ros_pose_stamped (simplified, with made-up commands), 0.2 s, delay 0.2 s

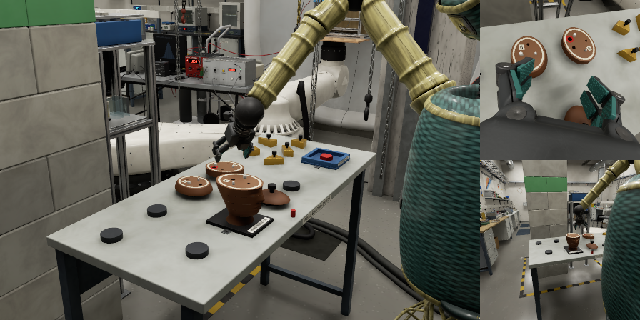R 755 -248 168, 44 -46 -77, -72 -69 0, 92. Base. Camera 228 1158 686, 31 -89 -34, -94 -33 1
pose: {position: {x: 0.7550, y: -0.2484, z: 0.1680}, orientation: {x: 0.865, y: -0.370, z: 0.312, w: 0.134}}
gripper: {position: 0.0923}
base: {forward: 0.0000, left: 0.0000, turn_left: 0.000}

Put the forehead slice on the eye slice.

pose: {position: {x: 0.7986, y: -0.3354, z: 0.1372}, orientation: {x: 0.762, y: -0.547, z: 0.281, w: 0.202}}
gripper: {position: 0.0953}
